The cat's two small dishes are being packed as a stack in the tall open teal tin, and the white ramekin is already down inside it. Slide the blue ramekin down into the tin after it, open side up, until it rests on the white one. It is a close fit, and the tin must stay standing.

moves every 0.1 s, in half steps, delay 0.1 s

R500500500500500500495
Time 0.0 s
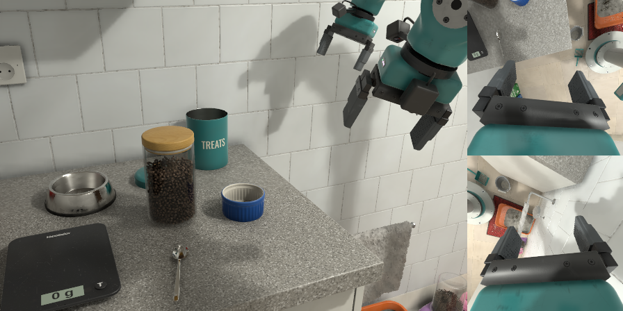C523 R566554528461592493423472557094 L552555397472590534595531496094

R491502496498502499500
R473506492496508500486
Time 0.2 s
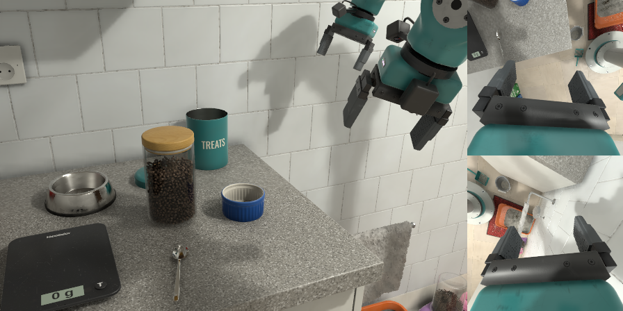C523 R566554528461592493423472558089 L552555397472590534595531496094

R451512487493514502500
R432516482491518501486
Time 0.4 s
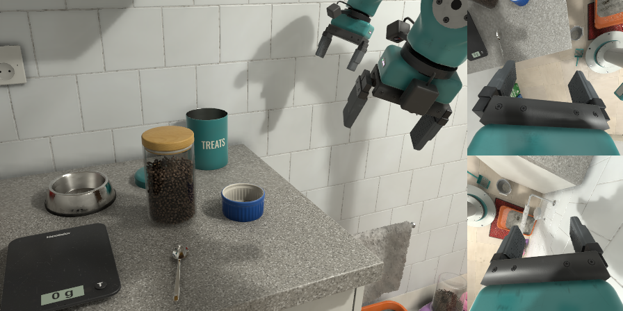C523 R562555527461592492425474561078 L552555397472590534595531496094

R415520475488522502500
R406522471487526501484
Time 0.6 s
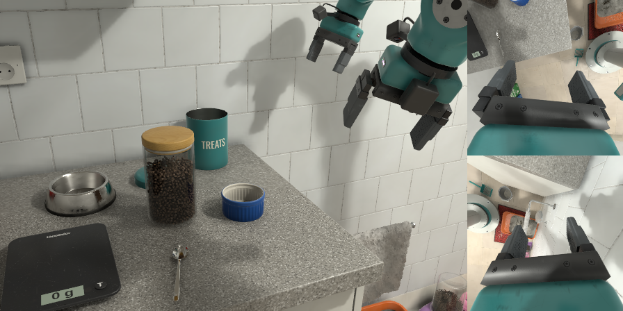C523 R554557524460591491430476567066 L552555397472590534595531496094

R402522472487526501500
R400524471486526503487
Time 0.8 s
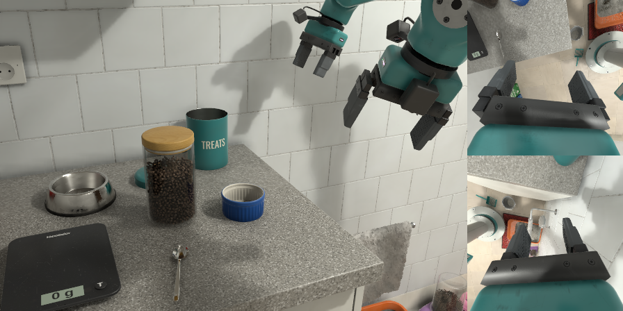C523 R543559521459591491438480575054 L552555397472590534595531496094

R402524470486526503500
R402526472486526503492
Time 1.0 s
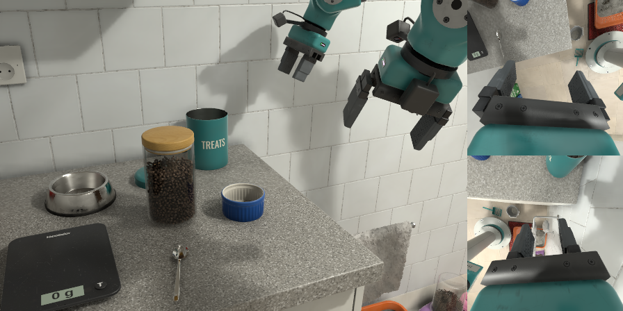C523 R532562518457590490446483582044 L552555397472590534595531496094

R403528472486526503500
R402532472487526501496
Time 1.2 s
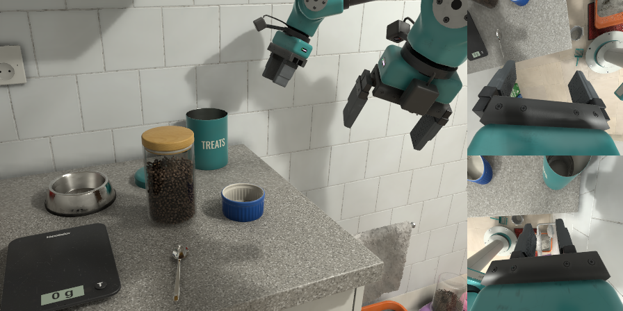C523 R522565515456589489454487588037 L552555397472590534595531496094

R404536471488524502500
R405540473488522502500
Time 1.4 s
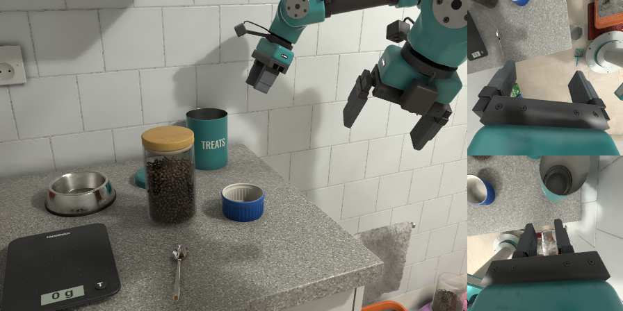C523 R511568512455588489463492592033 L552555397472590534595531496094

R413540476490520503500
R423538478492516503500
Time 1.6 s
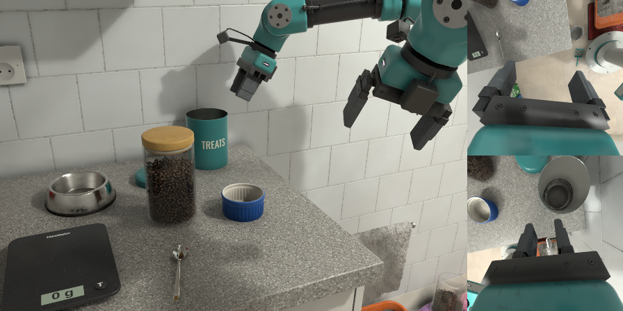C523 R501573509453588489470496595033 L552555397472590534595531496094

R444526484495512502500
R459520488496508500500
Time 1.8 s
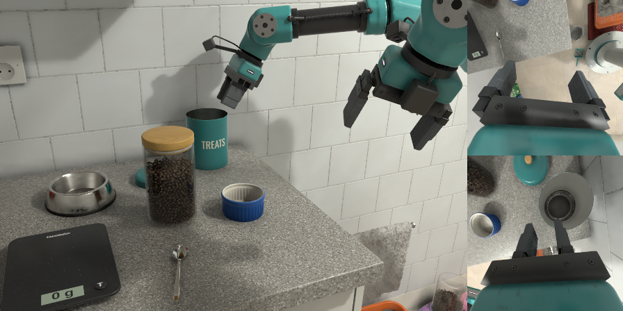C523 R493576507452587489476498597033 L552555397472590534595531496094

R479508494497506501500
R490506498
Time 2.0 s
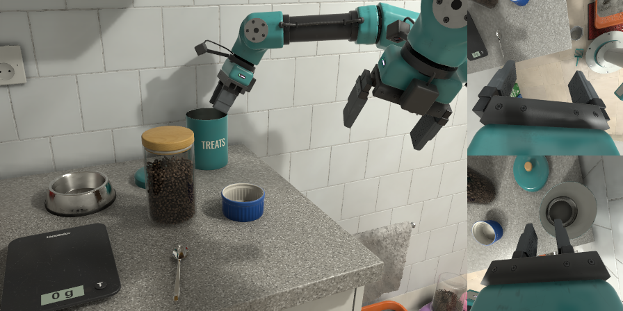C523 R490578506452587489478499597033 L552555397472590534595531496094

hold
hold
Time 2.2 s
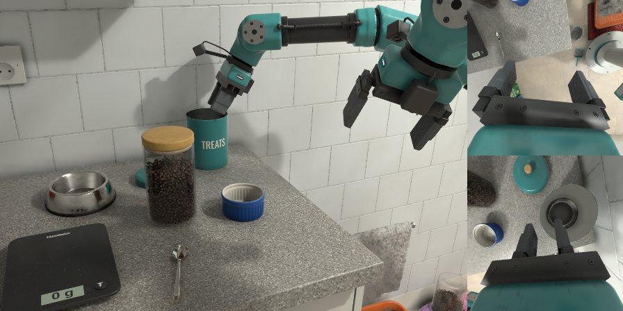C523 R489579506451587490479500598033 L552555397472590534595531496094

R500498500
hold
hold
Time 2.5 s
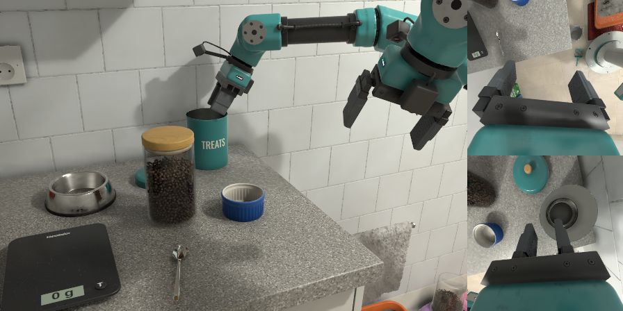C523 R489578506451587490479500598033 L552555397472590534595531496094

R493502497
R480504490500498500496
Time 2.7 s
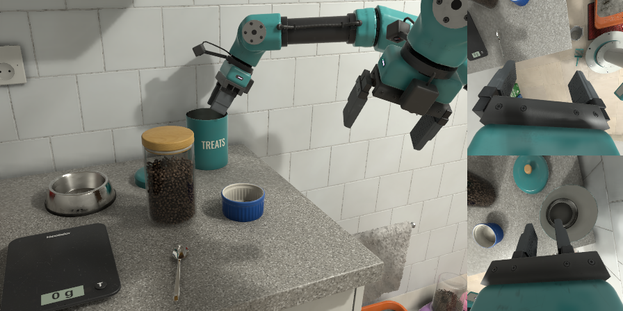C523 R489578506451587490479500598033 L552555397472590534595531496094

R475514488
R477524489499498502495
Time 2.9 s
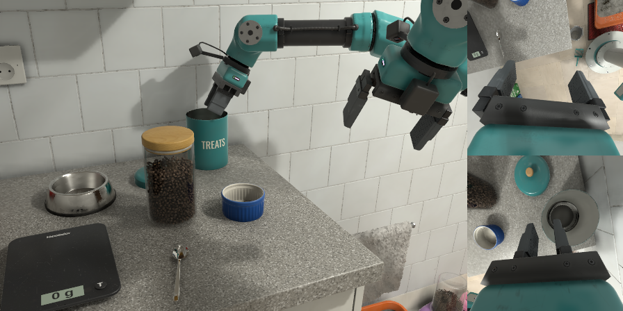C523 R486579505451587489478500598029 L552555397472590534595531496094

R483530493
R493532497500500500500
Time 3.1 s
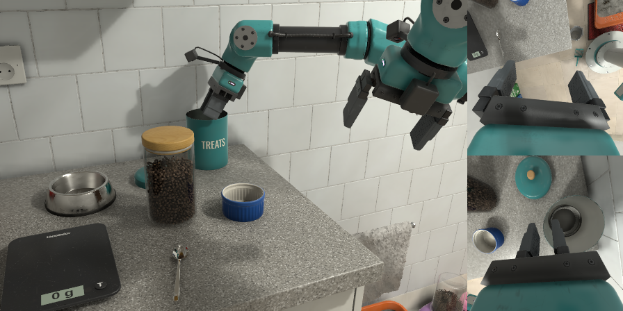C523 R484582504451586489478500597024 L552555397472590534595531496094

R498532499
R501522503
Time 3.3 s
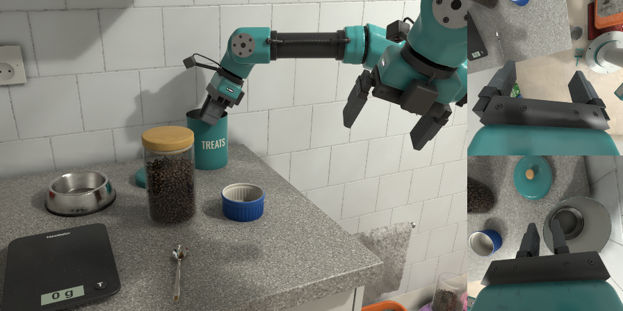C523 R483586504451587489478500597024 L552555397472590534595531496094

R500516500
R500510500500500500497
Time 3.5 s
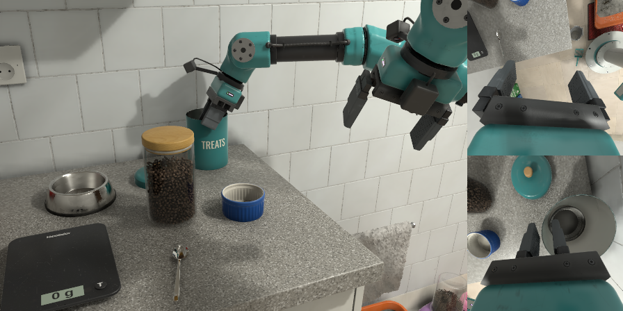C523 R483588504451587489478500598024 L552555397472590534595531496094

hold
R500502500500500500476
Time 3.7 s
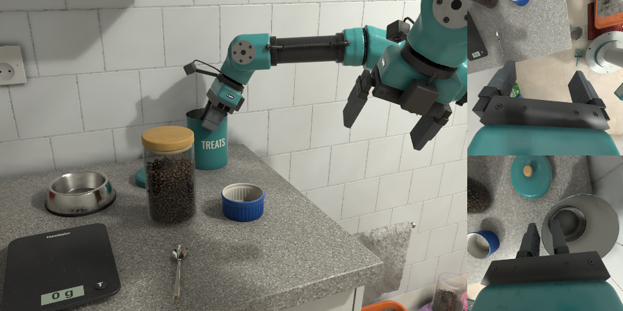C523 R483589504451587489478500598024 L552555397472590534595531496094

hold
hold
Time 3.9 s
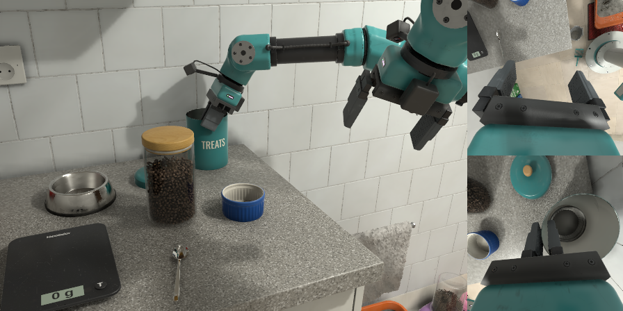C523 R483589504451586489478500598010 L552555397472590534595531496094

hold
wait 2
R510498496
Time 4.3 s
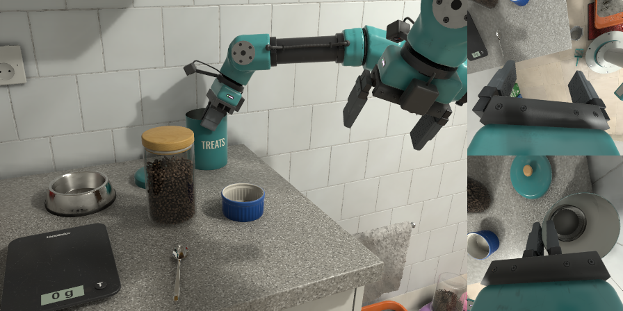C523 R483589504451587489478500597009 L552555397472590534595531496094

R523498490
R534498485
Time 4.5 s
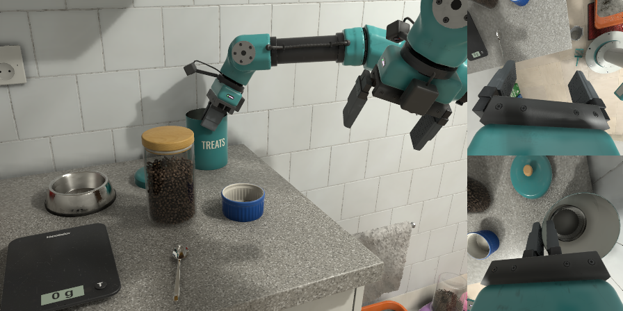C523 R484589503451587489478500597009 L552555397472590534595531496094

R537498482
R532498485
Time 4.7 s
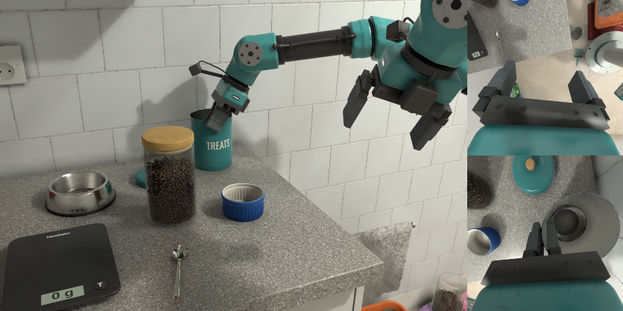C523 R487589502451586489478500597009 L552555397473590534595531496094

R523500490
R512500496
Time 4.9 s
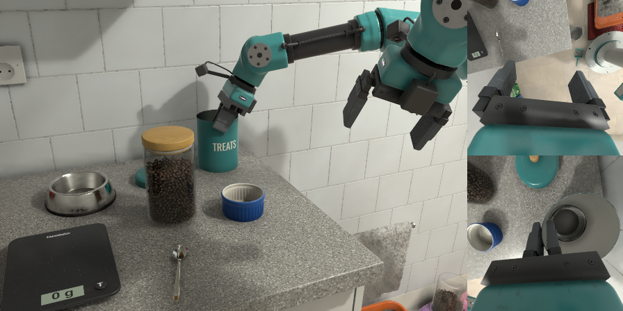C523 R490589500451586489478500597009 L552555397473590534595531496094

hold
hold
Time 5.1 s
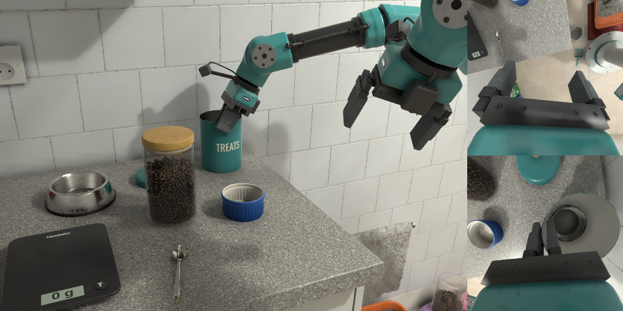C523 R493589499451587489478500597009 L552555397472590534595531496094

hold
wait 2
R497498501
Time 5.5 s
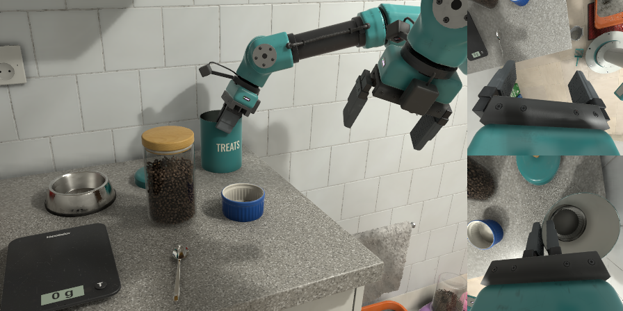C523 R493589499451587489478500598009 L552555397472590534595531496094

hold
hold
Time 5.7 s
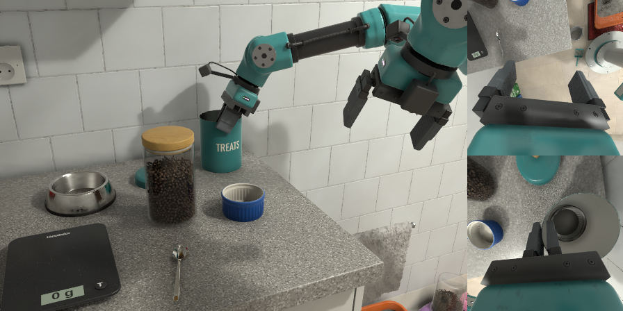C523 R492589499451587489478500598009 L552555397472590534595531496094

hold
R500498500500500500523
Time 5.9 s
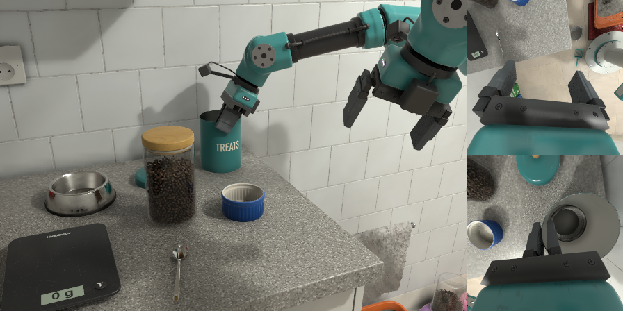C523 R492589499451587489478500598009 L552555397472590534595531496094

hold
hold
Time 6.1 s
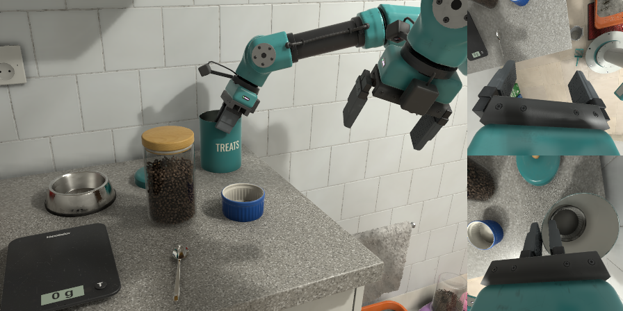C523 R492589499451587489478500598020 L552555397472590534595531496094

hold
hold
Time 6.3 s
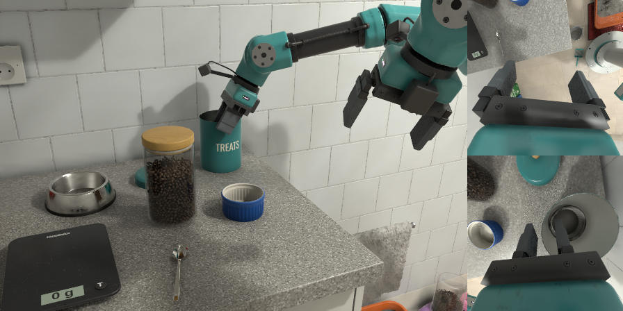C523 R492589499451587489478500598032 L552555397472590534595531496094

hold
R500492500
R502478501
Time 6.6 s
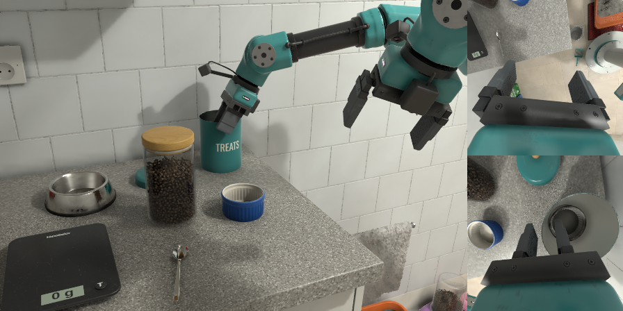C523 R492589499451587489478500598032 L552555397472590534595531496094

R503456499
R501436496
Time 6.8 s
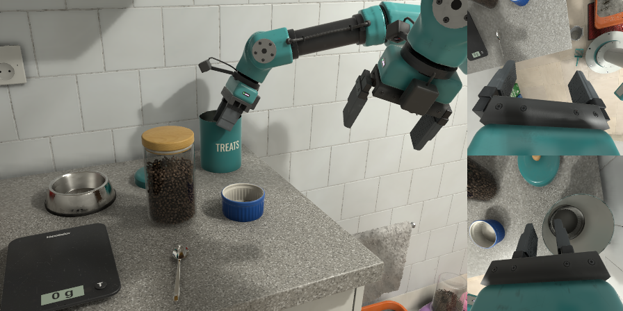C523 R493585499451587489478500598032 L552555397472590534595531496094

R505438476500492500500
R512458447500478500500
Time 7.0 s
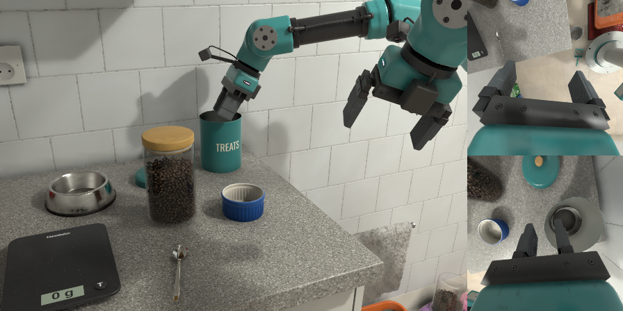C523 R493578499451587488477500597032 L552555397472590534595531496094

R516482427501470498497
R519498419501466498500
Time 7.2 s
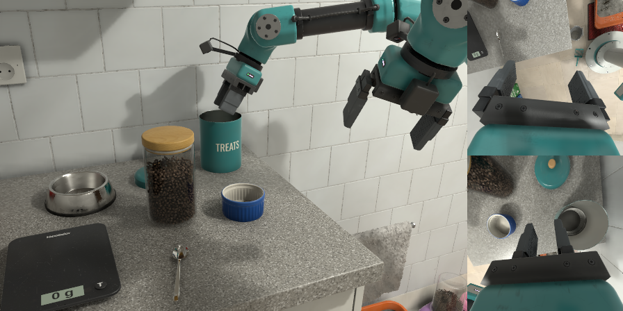C523 R494574492453587484468500595032 L552555397472590534595531496094

R520506417501464498500
R519506419500464500500
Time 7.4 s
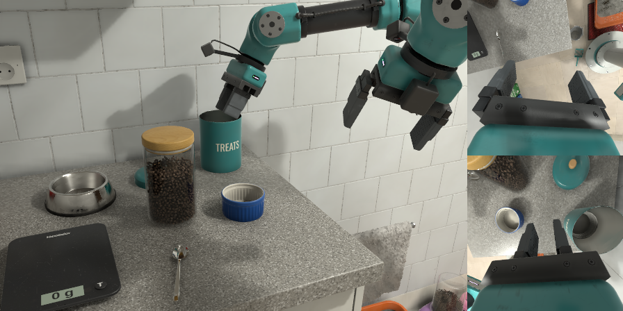C523 R496575483456587479456500590029 L552555397472590534595531496094

R521506416500464500500
R521506420501466498500
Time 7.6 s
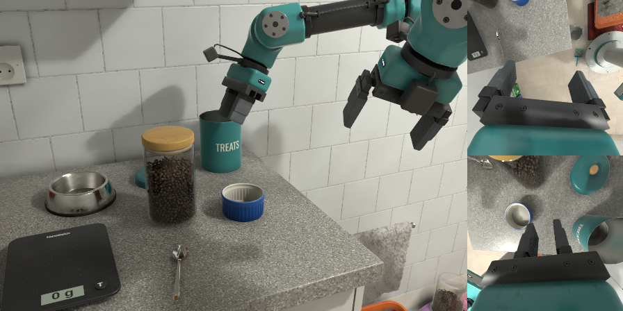C523 R498575474459587473444499583029 L552555397472590534595531496094

R519510419501466496497
R519518419501466496500
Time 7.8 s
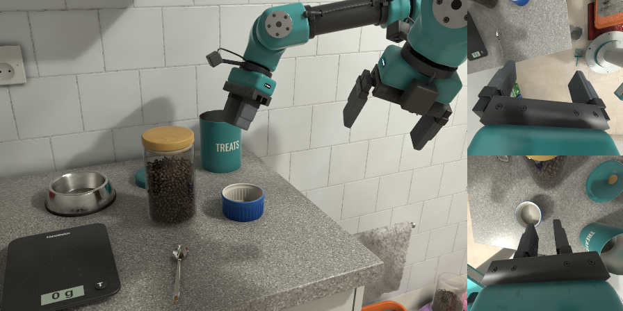C523 R500576465463588469434499575029 L552555397472590534595531496094

R520534428504470495500
R516556444507474494500
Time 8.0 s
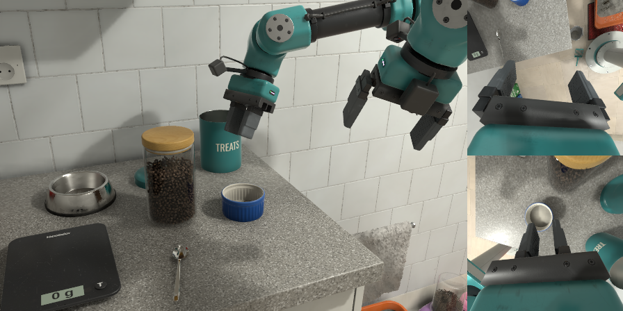C523 R502578456469588465425500566026 L552555397472590534595531496094

R513572462507482492500
R508572486509492493500
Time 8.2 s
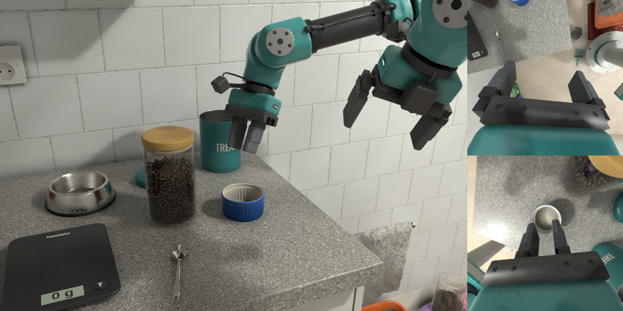C523 R504586451474590465419500559026 L552555397472590534595531496094

R503560497509498495500
R502546501506500496500
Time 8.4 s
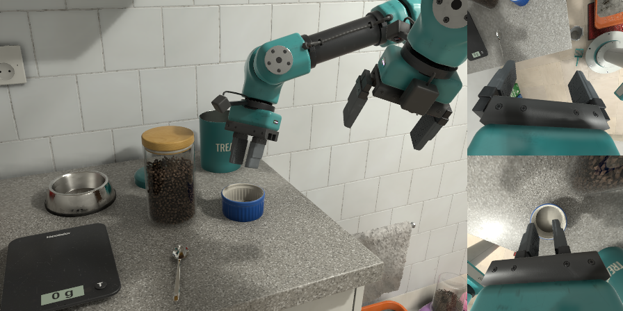C523 R505593450477592468418500557026 L552555397472590534595531496094

R501524503503500497500
R499510502
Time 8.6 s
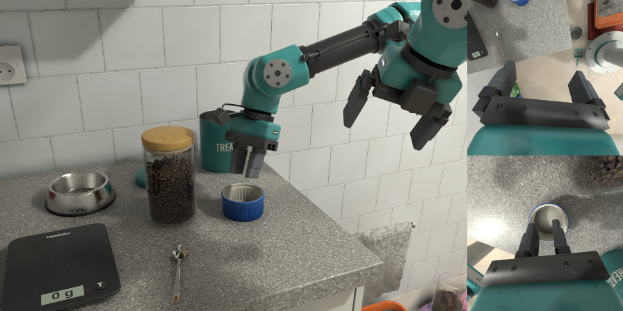C523 R505597450478593469418500557026 L552555397472590534595531496094

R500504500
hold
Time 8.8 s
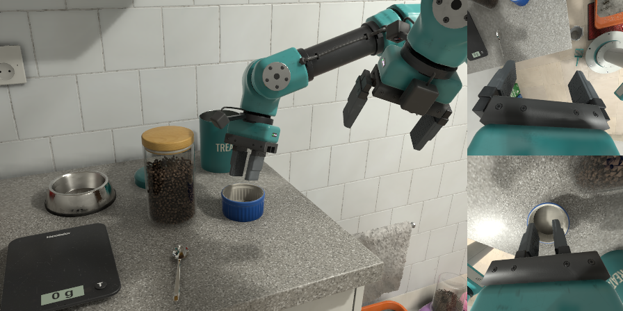C523 R505598450479593470418500557026 L552555397472590534595531496094

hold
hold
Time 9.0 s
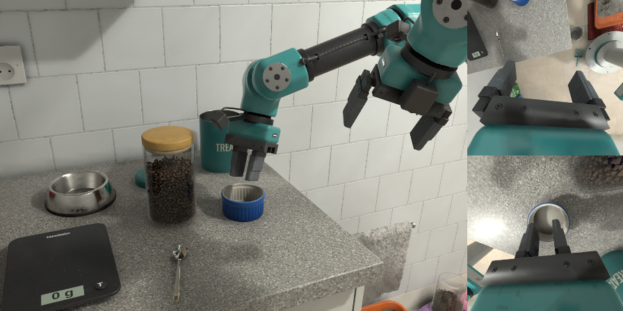C523 R505598450479593470418500557026 L552555397472590534595531496094

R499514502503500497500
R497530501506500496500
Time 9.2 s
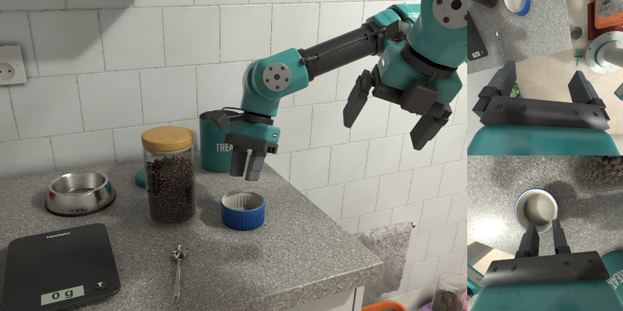C523 R505598450479593470418500557026 L552555397472590534595531496094

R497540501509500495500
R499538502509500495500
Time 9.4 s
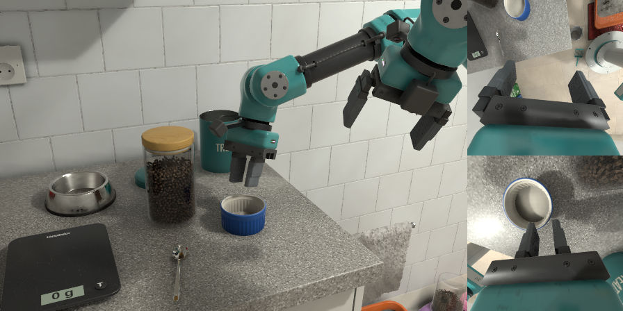C523 R505602450481594473418500557026 L552555397472590534595531496094

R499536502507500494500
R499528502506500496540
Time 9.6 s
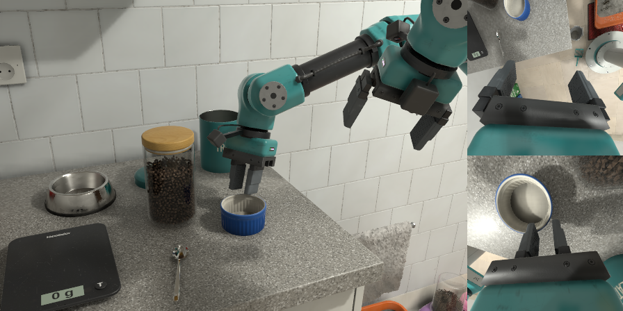C523 R505606450483595475418500557026 L552555397472590534595531496094

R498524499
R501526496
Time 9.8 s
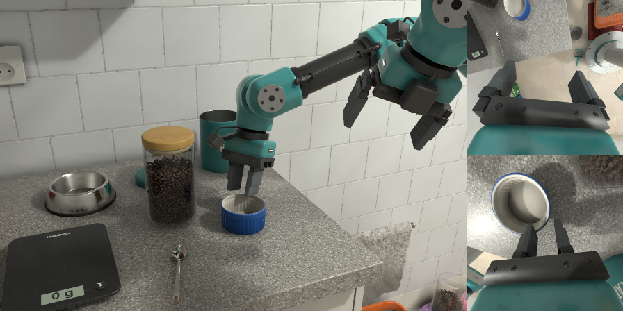C523 R504606451484596477418500557032 L552555397472590534595531496094

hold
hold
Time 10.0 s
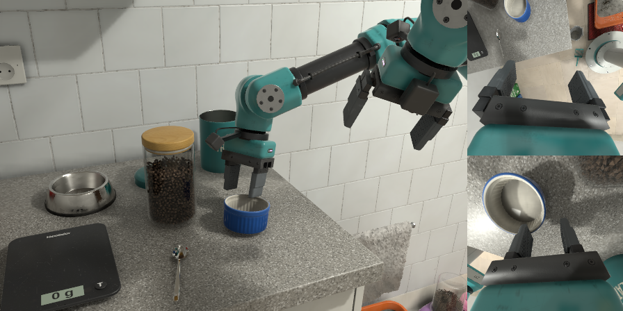C523 R504607451485596477418501557055 L552555397472590534595531496094

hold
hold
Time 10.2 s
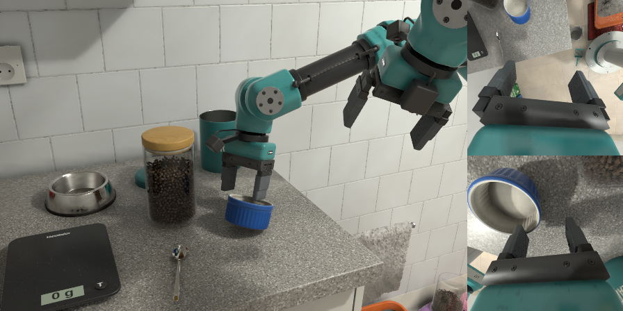C523 R505608450485596477418501557066 L552555397472590534595531496094

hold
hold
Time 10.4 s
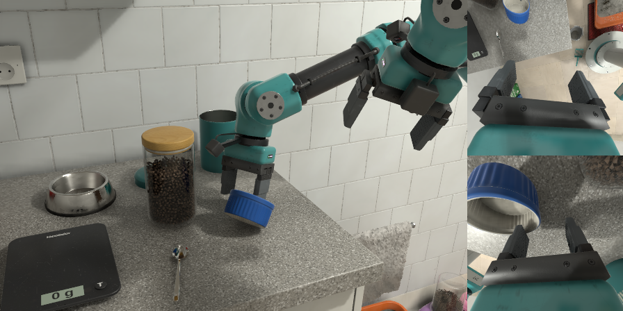C523 R504609450485596477418501557066 L552555397472590534595531496094

R496496494
R492490488
